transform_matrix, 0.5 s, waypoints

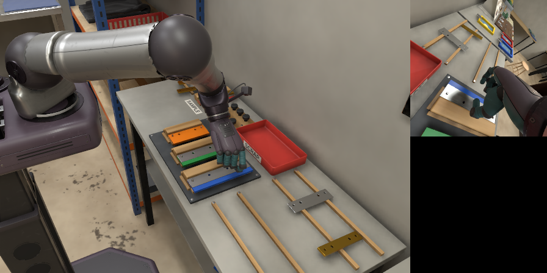R 456 -145 921, 0 5 -100, -1 -100 -5, 25, tips 16 19 106, 16 75 108, 7 43 74, -10 41 65, -21 40 59. Base. Camera 76 -731 1552, 36 71 -61, 89 -46 0
matrix: 1.000 -0.011 0.000 0.456 -0.011 -0.999 0.052 -0.145 -0.001 -0.052 -0.999 0.921; gripper: 0.025; thumb: 0.016 0.019 0.106; index: 0.016 0.075 0.108; middle: 0.007 0.043 0.074; ring: -0.010 0.041 0.065; little: -0.021 0.040 0.059
base: 0.000 0.000 0.000

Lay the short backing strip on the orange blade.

matrix: 1.000 -0.030 -0.004 0.587 -0.030 -1.000 -0.003 -0.287 -0.004 0.003 -1.000 0.915; gripper: 0.026; thumb: 0.016 0.018 0.106; middle: 0.007 0.044 0.073; little: -0.021 0.039 0.060
